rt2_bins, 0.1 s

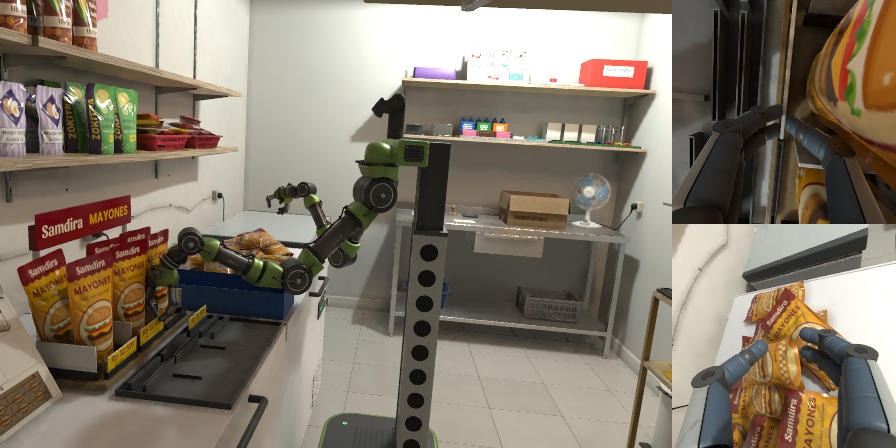R 588 -524 1104, 49 -60 -63, -87 -26 -43, 34, tips 0 -26 146, 12 25 146, -12 25 146. L 669 545 920, -4 31 -95, 100 1 -4, 0, tips 0 7 145, 12 -8 146, -12 -8 146. Base. Camera 14 1954 1477, 11 -98 -17, -99 -12 6

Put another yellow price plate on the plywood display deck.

0 128 128 128 128 128 128 186 128 128 128 128 128 128 128 128 128 128 128 128 128 128 128 255 128 128 128 128 128 128 128 128 128 128 128 128
